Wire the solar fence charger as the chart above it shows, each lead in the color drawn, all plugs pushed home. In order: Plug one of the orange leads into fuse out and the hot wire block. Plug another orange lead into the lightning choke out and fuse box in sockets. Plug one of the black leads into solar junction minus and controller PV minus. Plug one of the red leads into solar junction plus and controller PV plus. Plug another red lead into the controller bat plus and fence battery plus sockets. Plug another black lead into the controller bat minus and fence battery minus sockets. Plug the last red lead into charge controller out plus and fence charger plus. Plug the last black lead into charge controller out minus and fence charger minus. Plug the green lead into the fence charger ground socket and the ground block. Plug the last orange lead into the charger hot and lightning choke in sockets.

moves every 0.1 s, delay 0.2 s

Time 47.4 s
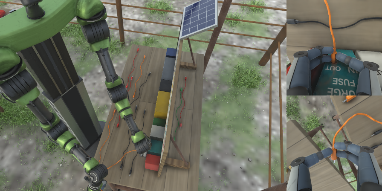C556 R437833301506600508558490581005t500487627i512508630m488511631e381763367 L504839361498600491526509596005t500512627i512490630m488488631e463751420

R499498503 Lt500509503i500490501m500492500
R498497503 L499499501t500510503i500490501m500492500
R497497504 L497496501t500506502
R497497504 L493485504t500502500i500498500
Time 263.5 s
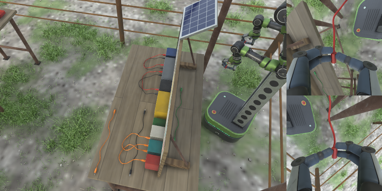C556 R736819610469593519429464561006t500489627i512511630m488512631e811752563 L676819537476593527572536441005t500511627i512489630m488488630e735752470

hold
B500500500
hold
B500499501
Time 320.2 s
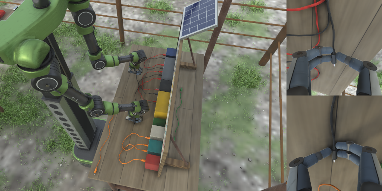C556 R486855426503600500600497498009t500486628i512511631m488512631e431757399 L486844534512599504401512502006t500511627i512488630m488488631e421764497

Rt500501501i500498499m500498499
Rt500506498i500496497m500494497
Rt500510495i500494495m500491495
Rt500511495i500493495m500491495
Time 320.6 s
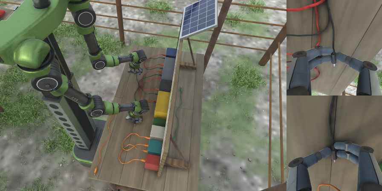C556 R486855426503600500600497498008t500485627i512508630m488511630e431757399 L486844534512599504401512502006t500511627i512488630m488488631e421764497

hold
Rt500509496
hold
hold
R499494499 L499491499501500498500
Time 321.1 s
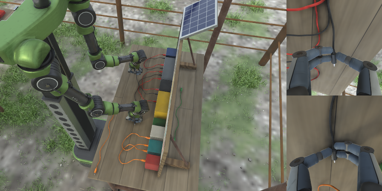C556 R486855426504600500600496498006t500487626i512508629m488511630e431757399 L486844534512599504401512502006t500511627i512488630m488488631e421764497

R499485500t500507497i500494497m500492497 L498483499502500495500
R499471504502500496500 L498477499504500493500
R498461507503500493500 L497476499504500492500
R497453507505500488500 L497476499504500492500
R496451505507500485500 L497476499504500493500
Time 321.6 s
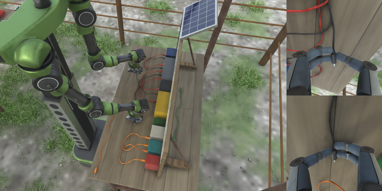C556 R487849426506600501600494498006t500487627i512508630m488511630e424759397 L486839534517598507402517503006t500511627i512488630m488488631e415764494

R496456502507500485500t500507497 L499480499503500494500
R497465500506500487500 L500484499503500495500
R499478499 L500490499
R500488500502500495500
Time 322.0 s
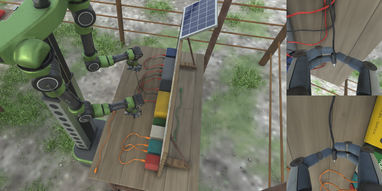C556 R486832428524597510597476497006t500487627i512508630m488511631e410763392 L486830534526596512403526504006t500511627i512488630m488488631e410763492

hold
hold
hold
L498499500
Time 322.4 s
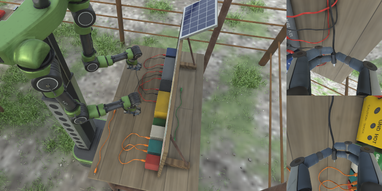C556 R486829428528595511596472496006t500487627i512508630m488511631e407763391 L486829534527595513404527504006t500511627i512488630m488488631e409763492

hold
hold
hold
hold
B500502500
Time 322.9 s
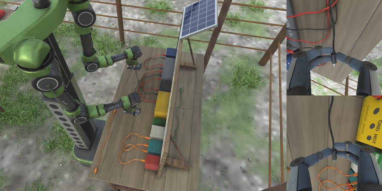C556 R486829428528595511596472496006t500487627i512508630m488511631e407763391 L486829534527595513404527504006t500511627i512488630m488488631e409763492

B497511500
R499499500 B494525499
B490538499
L499502507 B489544499
B489543499
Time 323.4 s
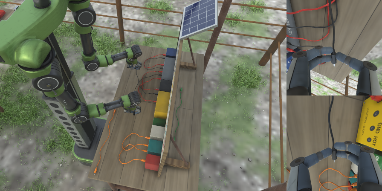C556 R486829436528595512596472496006t500487627i512508630m488511631e406763400 L486829542527595514404527504006t500511627i512489630m488488631e409763501

B491535499
B495522499
hold
hold
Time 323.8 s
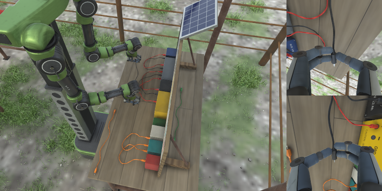C556 R485829455528595510596472496006t500487627i512508630m488511631e405763416 L485830561527596512404527504006t500511627i512489630m488488631e408763517

hold
hold
hold
hold
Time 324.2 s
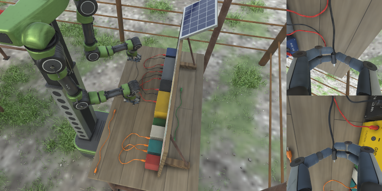C556 R485829451528595512596473495006t500487627i512508630m488511631e405763415 L485829557527595513404527505006t500511627i512489630m488488631e408763516

hold
hold
hold
hold
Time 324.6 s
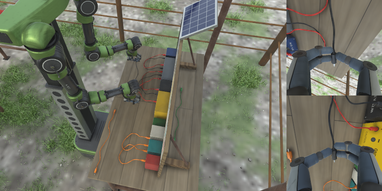C556 R485829454528595511596472496006t500487627i512508630m488511631e405763416 L485830560527595512404527504006t500511627i512489630m488488631e408763517

hold
hold
hold
hold
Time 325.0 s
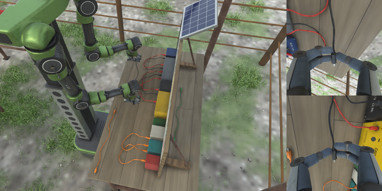C556 R485829453528595511596472496006t500487627i512508630m488511631e405763416 L485829559527595513404527504006t500511627i512489630m488488631e408763517

hold
hold
R503500498500494499500 L504499491501508502500
R506500499500488498500 L509499484503515504500
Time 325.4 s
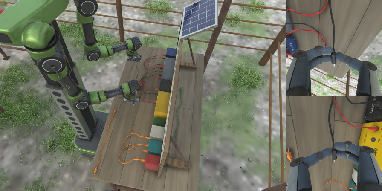C556 R485829453528595511596472496006t500487627i512508630m488511631e405763416 L485829559527595513404527504006t500511627i512489630m488488631e408763517

R509500499500483497500 L513500479504521505500
R510500499500482497500 L514500478504522505500
R510500499500482497500 L514500478503522505500
R510500499500482497500 L514500478503522505500
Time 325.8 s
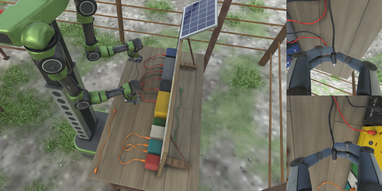C556 R488829453528595516595470512006t500487627i512508630m488511631e408763416 L490829553524596511406521526006t500511627i512489630m488488631e410764518

R510500499500482497500 L514500478503522505500
R510500499499481497500 L514500478504522505500
R510500499499481497500 L514500478504522505500
R510500499500482496500 L514500478504522505500
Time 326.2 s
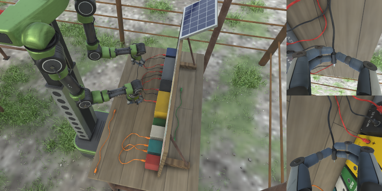C556 R492830453527594522588467533006t500487627i512508630m488511631e411762417 L495830545521597509415513550006t500511627i512489630m488488631e413764520

R510500499500482497500 L514500477503522505500
R510500499500482497500 L514500477503522505500
R510500499499482497500 L514500477503522505500
R510500499500482497500 L514499478504522505500
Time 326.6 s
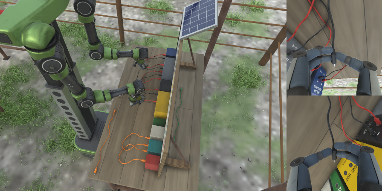C556 R495830453525593528579464549006t500487627i512508630m488511631e414762418 L500830539517598508428506569006t500511627i512489630m488488631e418764520

R510500499500482496500 L514500478504522505500
R510500499500482496500 L514500478503522505500
R510500499499482497500 L514500478503522505500
R511499499500482497500 L514499478503522505500
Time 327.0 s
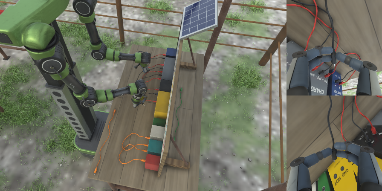C556 R499830453522592533563461567006t500487627i512508630m488511631e417761419 L506830530512599509452498588006t500511627i512489630m488488631e422764520

R511499499500482497500 L514499477504523505500
R510500499500482497500 L514500477504523505500
R510500500500482496500 L515500477504522504500
R510500500500482496500 L514500477503522505500
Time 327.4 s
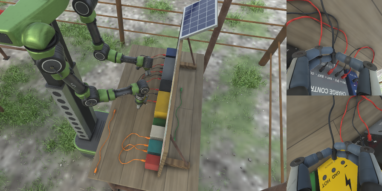C556 R503830453517591537548459578006t500487627i512508630m488511631e420760420 L511830523508599510475492596006t500511627i512489630m488488631e427763518

R510500499499482497500 L514500478503522505500
R511501499499482497500 L514500478503522505500
R512505499500483497500 L515502478504522505500
R512509499500486497500 L516505478504521504500
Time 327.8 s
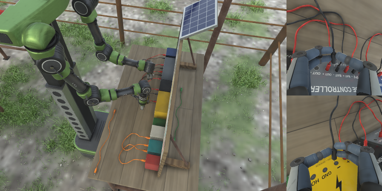C556 R507830453511591540525458587006t500487627i512508630m488511631e424759421 L517831515504599513506487599006t500511627i512489630m488488631e432763516

R511515498500491498500 L515512483503515503500
R510517498 L513518488501509502500
R508517498 L510519494
R506513498 L507516497
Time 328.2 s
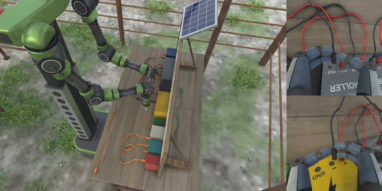C556 R511834453508590542513457590006t500487627i512508630m488511631e428758422 L522834509503599516525484595006t500511627i512489630m488488631e438761513

R503508499 L504510499
hold
L500501500
hold
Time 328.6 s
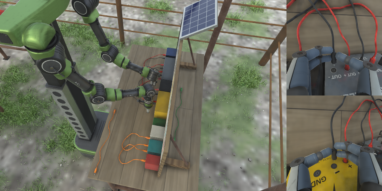C556 R514839452508590542512457590006t500487627i512508630m488511631e431756422 L525839508502599516527484595006t500511627i512489630m488488631e441760511

hold
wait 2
R499500499500499500500
hold
hold
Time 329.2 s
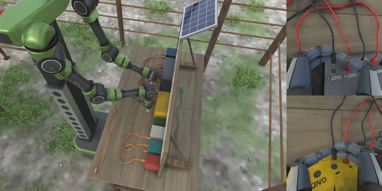C556 R513839452508590542512457590006t500487627i512508630m488511631e431756422 L525839508502599515527485595006t500511627i512489630m488488631e441760511

R499499500
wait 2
R502499499 L502499499
R506499498 L506499499
R508499497 L509499498
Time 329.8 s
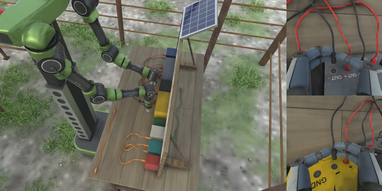C556 R514839452508590542511457590006t500487627i512508630m488511631e431756422 L525839508502599515527485595006t500511627i512489630m488488631e442760511

R508500497 L509499498
R507500497 L508499498
R506499498 L506499498
R506499498 L505499498
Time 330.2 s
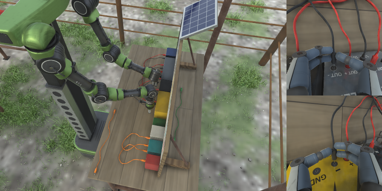C556 R517839451507590542511457590006t500487627i512508630m488511631e435755423 L528839507502599515527485595006t500511627i512489630m488488631e445759510

R505499498 L505499498
hold
hold
hold
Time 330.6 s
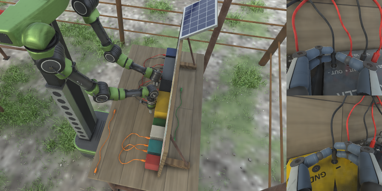C556 R519839451507590542511457590006t500487627i512508630m488511631e437754423 L530839507502599515527485595006t500511627i512489630m488488631e447758509

R505499499 L505499499
R508499498t500510495i500492496m500490495 L508499498t500490494i500509495m500510494
R511499498t500510494i500491495m500490494 L511499498m500511494
R512499497t500511494m500489494 L512499497t500490494
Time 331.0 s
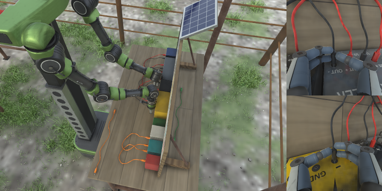C556 R519839451507591542511458590006t500487627i512508630m488511631e438753423 L531839507502599515527485595006t500511627i512489630m488488631e449758509

R513498497 L513498497
R514498497 L514498497500500499500
hold
L510499497
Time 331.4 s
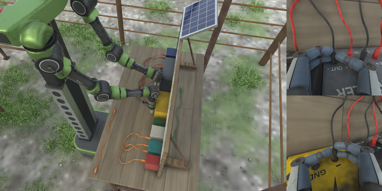C556 R521839450509591541512458590005t500488627i512508630m488511631e440752423 L533839507502599516527484595005t500510626i512489630m488487631e452756508

R511497498
R511497498
R511497498501499503500
hold
hold
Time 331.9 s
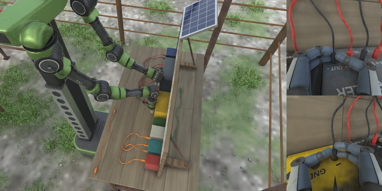C556 R521839450511591541512458590005t500488627i512508630m488511631e440752423 L533839507502599516527484595005t500510626i512489630m488487631e452756508

R504498499501499502500 L504499499
R499499500500500500500t500506497i500496497m500494496 L499499501t500495497i500505497m500507495
R498500501t500498500i500505499m500502498 L498500501t500504501i500497499m500499498
Rt500492502i500511500m500508499 Lt500510503i500492501m500494499
Rt500491503i500511501m500508500 L499499500t500511503i500491501m500493499
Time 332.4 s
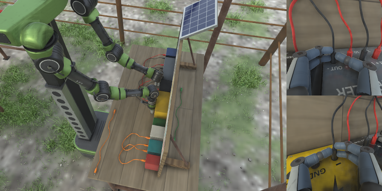C556 R521839450512591541512458590007t500487627i512510630m488512631e438753423 L533839507503599516527484595006t500511626i512488630m488486631e450757509

R497497500t500492503m500508500 L497496500t500509503m500493500
R491487496t500497501m500503500 L492485499500499500500t500504501m500497500
R485478491500501501500i500501500m500501500 L486474498499498500500t500501500i500499500
R475475486501506501500 L477473498497492498500
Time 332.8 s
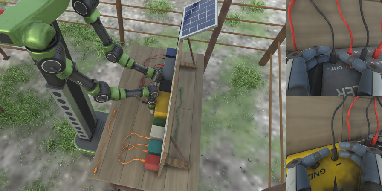C556 R521838450511591541512458590025t500478630i512520630m488521630e436754423 L532838507503599515527484595025t500522630i512480631m488479630e448758509

R467479484501512501500 L470478499495486497500
R462485484501517502500 L466486500493482496500
R462490484501520502500 L466491501492481495500
R463494485501521502500 L467494502491480495500
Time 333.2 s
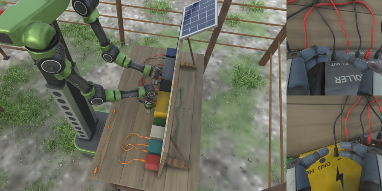C556 R511831445515590540523457588025t500479629i512520630m488520630e423760419 L523830506505599511513489598025t500522629i512480631m488479630e438761512

R463495485501521502500 L468495501491480495500
R463494485500521502500 L468495501491480495500
R463494485500521502500 L467495501492480494500
R463494484501521502500 L466494501492480494500
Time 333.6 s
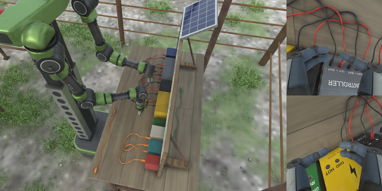C556 R499829439523590536545457578025t500479629i512520630m488520630e409763415 L512828506510599502489499599025t500522629i512480631m488479630e428763517

R462494485501521502500 L466494501492479495500
R462494485501521502500 L467494500491480495500
R463494485501520502500 L468495500491480495500
R464494485501520502500 L467495500491480495500
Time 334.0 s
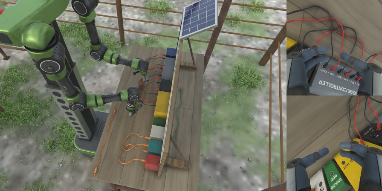C556 R488827434529591530563458566025t500479629i512520630m488520630e396764412 L502826506517598497468509594025t500522629i512480631m488479630e416764521

R464494485501521502500 L467495501491479496500
R463494485500521502500 L466495501491479496500
R463494485500521502500 L466495501491480497500
R463494485500521502500 L466494501491480497500
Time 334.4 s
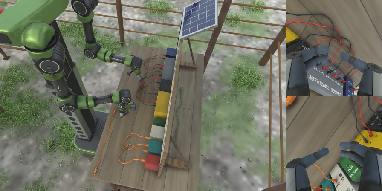C556 R475825428534591523578459547025t500479629i512520630m488520630e383763410 L491825506525596491446521582025t500522629i512480631m488479630e404763525

R464495485501521502500 L466494501491480497500
R463495485501521502500 L466494500491479498500
R463494486501520502500 L466495500491479499500
R464494486500521502500 L466495500492479501500
